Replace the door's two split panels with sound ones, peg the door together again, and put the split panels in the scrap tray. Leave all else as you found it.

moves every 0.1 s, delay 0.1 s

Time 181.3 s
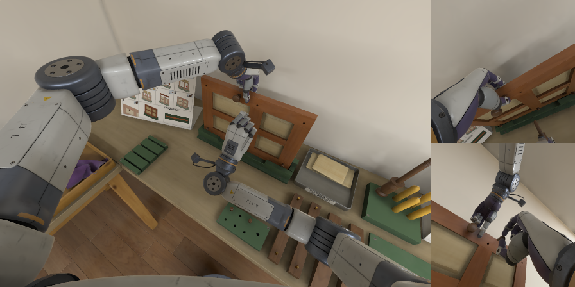C551 R525597357555500583500400500002t518534607i518557608m506545563r490543555l478542551e570621274 L529594382510600501446506416018t515465626i522432628m503432629r490460566l478461559e437548323 E504550

R515500522
R516501523499501501500
R513500520
R509500514
R506500509499500500500
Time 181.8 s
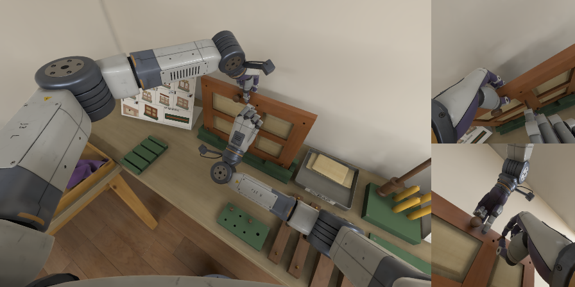C551 R532597367556501583501400501002t518534607i518557608m506545563r490543555l478542551e572618277 L529594382510600501446506416018t515465626i522432628m503432629r490460566l478461559e437548323 E504550

R503500505
hold
R500500501
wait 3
R501500502
R501501503
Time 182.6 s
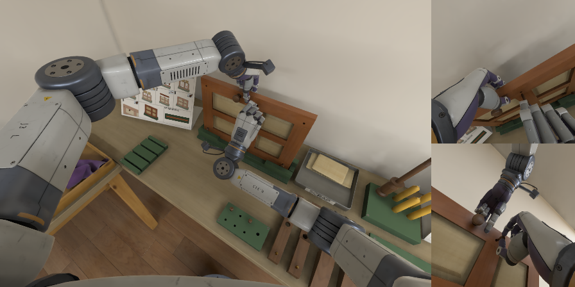C551 R533597369556502583501400502002t518534607i518557608m506545563r490543555l478542551e572618278 L529594382510600501446506416018t515465626i522432628m503432629r490460566l478461559e437548323 E504550

R502501504
R502500505
R503500505
R502500504
hold
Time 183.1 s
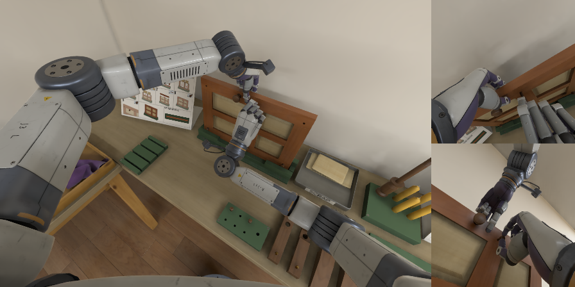C551 R534597371556502583501400502002t518534607i518557608m506545563r490543555l478542551e572617279 L529594382510600501446506416018t515465626i522432628m503432629r490460566l478461559e437548323 E504550

R501500501
hold
hold
hold
R503500504
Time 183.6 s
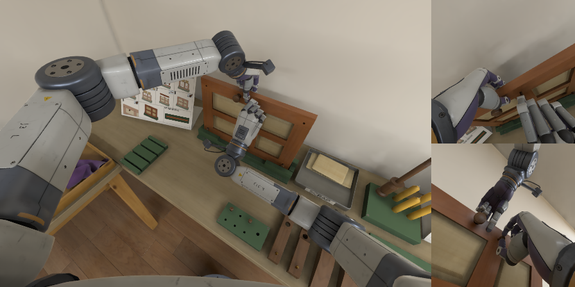C551 R535597372556502583501400502002t518534607i518557608m506545563r490543555l478542551e572617279 L529594382510600501446506416018t515465626i522432628m503432629r490460566l478461559e437548323 E504550

R505500508501501500500
R507500511t500510495i502490494
R508500512t500512494i502488493
R508500511t501514493i503487492
R508501512t502516491i501485490 Lt496498497
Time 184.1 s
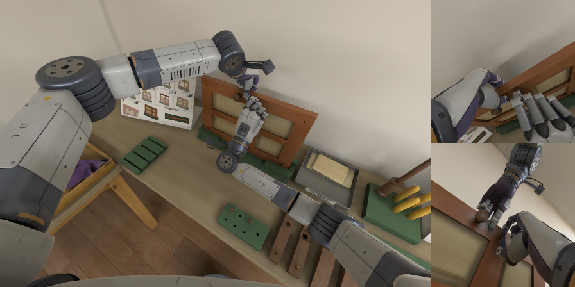C551 R537597375557501582501400501001t517535606i523556608m506545563r490543555l478542551e572616280 L529594382510599501446506416018t516462626i523429629m503429630r490460566l478461559e437548323 E504550

R508501511t504517491i499484489 Lt494505498
R508500510t504518490i503481487 Lt493509498
Lt495505498
L499502497t500499500
R507500507 Lt502494501
